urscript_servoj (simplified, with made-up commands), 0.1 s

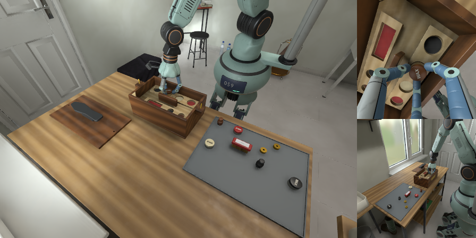R joints 29 25 117 10 24 142, 379 -226 98, 9 -5 -99, -100 0 -9, 33, tips 0 -22 146, 23 14 147, -21 13 146. Torso joints 268. Base. Camera 888 145 561, -59 -36 -72, -53 85 1
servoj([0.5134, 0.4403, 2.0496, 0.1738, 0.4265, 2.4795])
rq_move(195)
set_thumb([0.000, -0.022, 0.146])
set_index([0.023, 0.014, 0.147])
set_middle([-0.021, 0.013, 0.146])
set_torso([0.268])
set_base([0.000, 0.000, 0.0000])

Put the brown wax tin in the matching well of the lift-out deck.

servoj([0.5130, 0.4450, 2.0502, 0.1756, 0.4204, 2.4776])
rq_move(223)
set_thumb([0.000, -0.017, 0.144])
set_index([0.014, 0.009, 0.143])
set_middle([-0.011, 0.008, 0.142])
set_base([0.000, 0.000, -0.0001])
